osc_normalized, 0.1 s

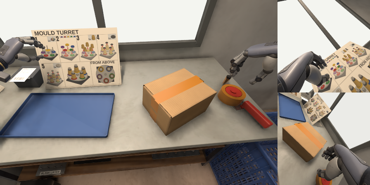R 501 -330 1011, 0 0 -100, 71 70 0, 43, tips 15 18 124, 21 76 126, 4 76 125, -12 75 122, -27 78 110. L 626 465 1008, 78 -26 -57, -54 19 -82, 26, tips 15 -26 124, 21 -67 126, 4 -67 126, -13 -67 122, -28 -70 109. Base. Head 4 46. Camera 131 5 1292, 70 4 -72, 6 -100 0

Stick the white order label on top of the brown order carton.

[0.000, 0.000, 0.000, 0.000, 0.000, 0.000, 0.10, 0.000, 0.000, 0.000, 0.000, 0.000, 0.000, 0.000, 0.000, 0.000, 0.000, 0.000, 0.000, 0.000, 0.000, 0.000, -0.051, 0.136, -0.032, 0.001, -0.002, 0.030, 0.45, 0.000, 0.000, 0.000, 0.000, 0.000, 0.000, 0.000, 0.000, 0.000, 0.000, 0.000, 0.000, 0.000, 0.000, 0.000, 0.000, 0.000, 0.000, 0.000, 0.000]
